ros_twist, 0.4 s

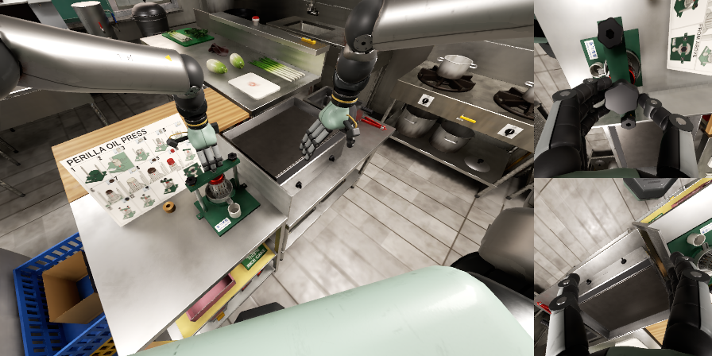R 514 -302 332, 0 0 -100, 0 100 0, 126, tips 0 -75 145, 23 74 147, 0 74 147, -23 74 147. L 624 61 254, 0 0 -100, 97 25 0, 48, tips 0 31 145, 23 -24 146, 0 -34 147, -23 -26 146. Base. Camera 131 -19 726, 61 -15 -78, -24 -97 0

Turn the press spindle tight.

right_twist: {linear: {x: 0.000, y: 0.000, z: 0.000}, angular: {x: 0.00, y: 0.00, z: 0.00}}
right_gripper: {position: 0.126}
right_thumb: {thumb_x: 0.000, thumb_y: 0.000, thumb_z: 0.000}
right_index: {index_x: 0.000, index_y: 0.000, index_z: 0.000}
right_middle: {middle_x: 0.000, middle_y: 0.000, middle_z: 0.000}
right_ring: {ring_x: 0.000, ring_y: 0.000, ring_z: 0.000}
left_twist: {linear: {x: 0.000, y: -0.003, z: -0.003}, angular: {x: -0.01, y: 0.00, z: -2.08}}
left_gripper: {position: 0.033}
left_thumb: {thumb_x: 0.000, thumb_y: 0.003, thumb_z: 0.000}
left_index: {index_x: 0.000, index_y: 0.000, index_z: 0.000}
left_middle: {middle_x: 0.000, middle_y: 0.000, middle_z: 0.000}
left_ring: {ring_x: 0.000, ring_y: 0.000, ring_z: 0.000}
cmd_vel: {linear: {x: 0.000, y: 0.000}, angular: {z: 0.000}}
